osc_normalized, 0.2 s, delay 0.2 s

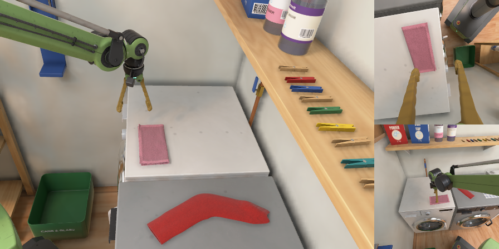R 655 -130 1005, 0 0 -100, -75 66 0, 96. Camera 29 -779 1690, 64 42 -64, 61 -79 10

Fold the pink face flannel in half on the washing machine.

done
